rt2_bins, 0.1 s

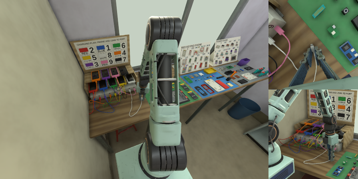R 468 -123 22, 7 -4 -100, -44 -90 0, 11. Base. Camera -5 109 708, 64 -22 -74, -32 -95 0

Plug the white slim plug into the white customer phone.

0 129 128 132 128 128 128 255 128 128 128
